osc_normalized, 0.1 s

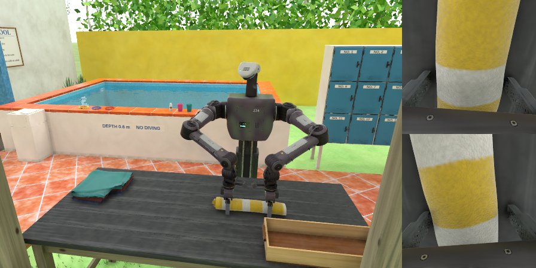R 465 -101 17, 0 0 -100, 100 0 0, 110. L 457 117 17, 0 0 -100, -100 0 0, 108. Base. Camera 1750 -44 898, -93 -15 -34, -16 99 -1

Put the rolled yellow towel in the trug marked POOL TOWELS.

[0.000, 0.000, 0.000, 0.000, 0.000, 0.000, -0.94, 0.002, 0.003, 0.001, 0.000, 0.000, 0.000, -0.91, 0.000, 0.000, 0.000]
